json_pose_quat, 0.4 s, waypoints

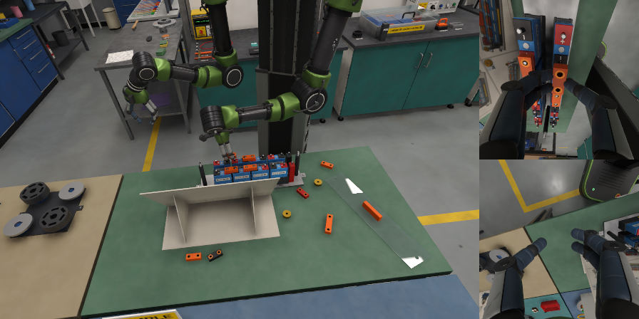R 340 -440 264, 0 0 -100, -31 95 0, 38, tips 0 -28 146, 12 26 147, -12 26 146. L 294 -97 148, -9 15 -99, -87 -50 0, 15, tips 0 16 144, 12 -16 146, -12 -16 146. Base. Camera 973 317 859, -64 -35 -69, -42 91 -7
{"right": {"position": [0.340, -0.440, 0.264], "rotation": [0.001, -0.158, 0.987, 0.001], "gripper": 0.038, "thumb": [0.000, -0.028, 0.146], "index": [0.012, 0.026, 0.147], "middle": [-0.012, 0.026, 0.146]}, "left": {"position": [0.294, -0.097, 0.148], "rotation": [0.043, -0.862, 0.500, 0.075], "gripper": 0.015, "thumb": [0.000, 0.016, 0.144], "index": [0.012, -0.016, 0.146], "middle": [-0.012, -0.016, 0.146]}, "base": [0.000, 0.000, 0.000]}

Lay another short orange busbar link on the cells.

{"right": {"gripper": 0.037, "middle": [-0.012, 0.027, 0.146]}, "left": {"position": [0.293, -0.096, 0.140], "rotation": [0.054, -0.862, 0.499, 0.069], "gripper": 0.000, "thumb": [0.000, 0.002, 0.138], "index": [0.012, -0.004, 0.142], "middle": [-0.012, -0.004, 0.142]}}
